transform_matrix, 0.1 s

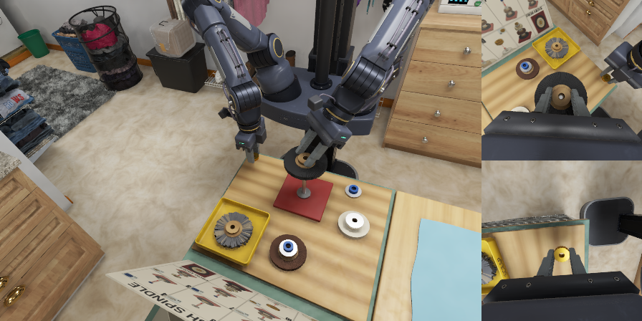R 458 -81 70, 0 0 -100, -100 0 0, 29. L 516 102 192, 40 -41 -82, -71 -70 0, 37. Base. Camera 1016 240 752, -56 -38 -74, -44 89 -12
right matrix: -0.004 -1.000 -0.002 0.458 -1.000 0.004 0.002 -0.081 -0.002 0.002 -1.000 0.070; gripper: 0.029
left matrix: 0.578 -0.711 0.402 0.516 -0.583 -0.704 -0.406 0.102 0.571 0.000 -0.821 0.192; gripper: 0.037
base: 0.000 0.000 0.000

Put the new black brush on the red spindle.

right gripper: 0.001
left matrix: 0.577 -0.710 0.402 0.516 -0.583 -0.704 -0.406 0.103 0.572 0.000 -0.821 0.186; gripper: 0.026
